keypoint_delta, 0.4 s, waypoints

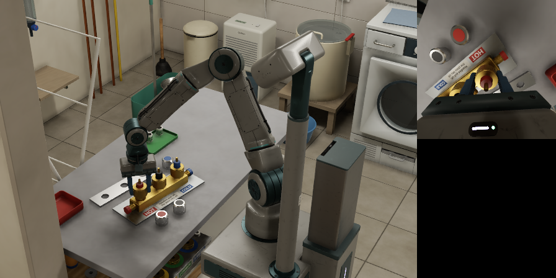R -221 1311 1692, 1 100 0, -97 0 -23, 46. Base. Camera 1387, 0 55 84, 100 0 0

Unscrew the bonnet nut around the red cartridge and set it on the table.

R500497500489500503510500500 B500500500
